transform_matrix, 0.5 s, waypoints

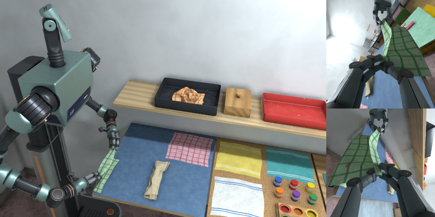R 230 -116 872, 44 86 -24, 48 0 88, 0, tips 0 -7 146, 12 4 148, -12 2 147. L 229 103 872, 44 -87 -24, -48 0 -88, 0, tips 0 5 146, 12 -4 147, -12 -2 148. Base. Camera 754 -1015 1975, -18 80 -56, 97 23 2
right matrix: -0.758 0.480 0.441 0.230 0.502 -0.001 0.865 -0.116 0.416 0.877 -0.240 0.872; gripper: 0.000; thumb: 0.000 -0.007 0.146; index: 0.012 0.004 0.148; middle: -0.012 0.002 0.147
left matrix: -0.762 -0.478 0.437 0.229 -0.497 0.000 -0.868 0.103 0.415 -0.878 -0.237 0.872; gripper: 0.000; thumb: 0.000 0.005 0.146; index: 0.012 -0.004 0.147; middle: -0.012 -0.002 0.148
base: 0.000 0.000 0.000

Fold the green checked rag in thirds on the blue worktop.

right matrix: -0.750 0.498 0.435 0.245 0.501 -0.002 0.865 -0.116 0.432 0.867 -0.248 0.856; thumb: 0.000 0.010 0.136; index: 0.012 -0.011 0.140; middle: -0.012 -0.010 0.140
left matrix: -0.754 -0.496 0.431 0.244 -0.498 0.003 -0.867 0.103 0.429 -0.868 -0.249 0.855; thumb: 0.000 -0.012 0.136; index: 0.012 0.009 0.140; middle: -0.012 0.013 0.140
